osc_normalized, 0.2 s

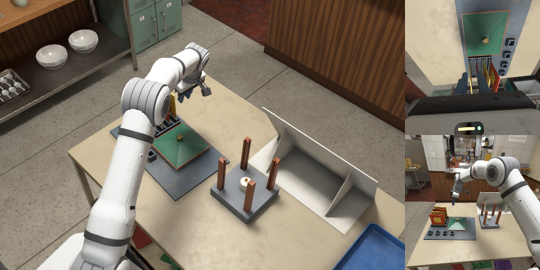R 712 273 217, 6 27 -96, -98 20 0, 22. Base. Camera -85 -384 1207, 53 38 -76, 59 -81 1

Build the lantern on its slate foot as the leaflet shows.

[0.021, 0.292, -0.059, 0.036, -0.009, -0.010, 0.59, 0.000, 0.000, 0.000]
